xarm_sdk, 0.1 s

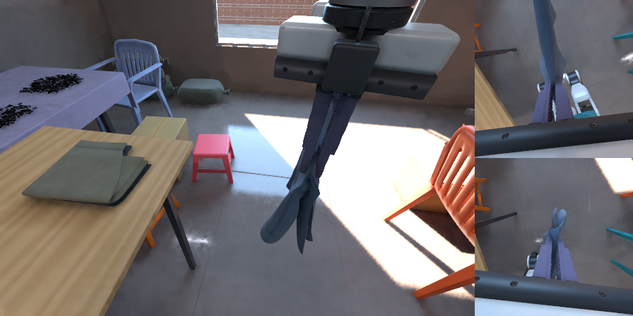R 563 -91 310, 0 0 -100, -23 -97 0, 8. L 372 -47 311, 0 0 -100, -22 -98 0, 7. Base. Head 11 42. Camera 152 16 507, 73 14 -67, 19 -98 0
right.set_servo_cartesian([562.9, -90.8, 310.1, 179.8, 0.2, -13.2])
right.set_gripper_position(56)
left.set_servo_cartesian([372.4, -46.9, 311.0, 179.9, 0.0, -12.7])
left.set_gripper_position(44)
base.move(0.0, 0.0, 0.0)
head.move(11.2, 42.2)

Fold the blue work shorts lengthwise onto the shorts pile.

right.set_servo_cartesian([563.3, -91.0, 310.6, 179.9, -0.1, -13.2])
right.set_gripper_position(40)
left.set_servo_cartesian([372.1, -46.9, 311.3, 179.9, 0.0, -12.6])
left.set_gripper_position(29)
base.move(-0.5, 0.0, 0.0)
